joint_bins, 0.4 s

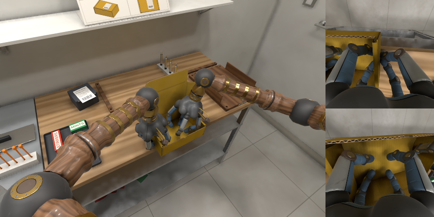R joints 33 56 -75 89 69 -87 3, 720 -37 877, -1 34 -94, 70 68 24, 56, tips 0 -36 176, 41 0 179, 0 40 179, -36 1 177. L joints 36 81 -101 94 82 -76 17, 704 116 880, 0 -8 -100, -74 67 -5, 19, tips 0 11 174, 27 2 173, -2 -28 173, -10 1 174. Torso joints 344. Base. Camera 264 338 1607, 60 -36 -72, -49 -87 3

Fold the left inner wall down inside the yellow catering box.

128 128 128 128 128 128 128 80 128 128 128 128 128 128 128 128 128 128 128 128 154 109 139 132 140 151 99 5 128 128 130 124 127 126 129 131 127 130 127 128 128 128 128 128
